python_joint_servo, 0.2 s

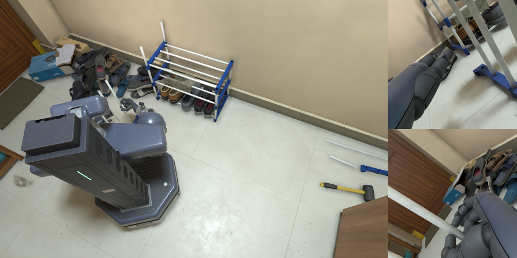R joints -38 15 39 62 93 -53 -19, 527 57 300, -2 100 2, 100 2 -2, 4, tips 18 33 106, 19 60 107, 6 45 63, -10 43 56, -22 42 51. L joints 11 27 33 39 50 -79 -110, 517 210 109, 20 -41 -89, -56 70 -45, 29, tips 56 -104 74, 27 -143 97, 4 -153 102, -18 -145 97, -40 -123 85. Torso joints 19. Base. Camera -469 -349 1586, 48 -5 -88, -19 -98 -5
right.servo_j([-0.663, 0.263, 0.682, 1.086, 1.626, -0.930, -0.329])
right.gripper.move(0.004)
right.move_thumb(0.018, 0.033, 0.106)
right.move_index(0.019, 0.060, 0.107)
right.move_middle(0.006, 0.045, 0.063)
right.move_ring(-0.010, 0.043, 0.056)
right.move_little(-0.022, 0.042, 0.051)
left.servo_j([0.198, 0.468, 0.583, 0.676, 0.869, -1.375, -1.914])
left.gripper.move(0.029)
left.move_thumb(0.056, -0.104, 0.074)
left.move_index(0.027, -0.143, 0.097)
left.move_middle(0.004, -0.153, 0.102)
left.move_ring(-0.018, -0.145, 0.097)
left.move_little(-0.040, -0.123, 0.085)
torso.move(0.019)
base.move(0.000, 0.000, 0.000)

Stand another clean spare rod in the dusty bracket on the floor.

right.servo_j([-0.664, 0.261, 0.682, 1.089, 1.627, -0.930, -0.326])
right.gripper.move(0.019)
right.move_thumb(0.016, 0.023, 0.107)
right.move_index(0.017, 0.071, 0.107)
right.move_middle(0.006, 0.044, 0.068)
right.move_ring(-0.010, 0.042, 0.059)
right.move_little(-0.022, 0.041, 0.054)
left.servo_j([0.306, 0.503, 0.655, 0.685, 0.857, -1.552, -1.859])
left.move_ring(-0.018, -0.145, 0.098)
